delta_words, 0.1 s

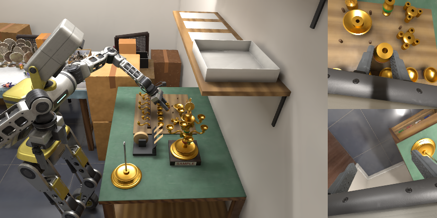R -341 618 582, 0 100 0, 21 0 98, 110. L 60 890 1267, 66 75 -9, -14 0 -99, 33. Base. Camera 966, 3 58 81, 100 -5 0

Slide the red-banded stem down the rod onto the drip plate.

R right 0 L left 12 up 40 near 34 cw 6 close 33 B500500500
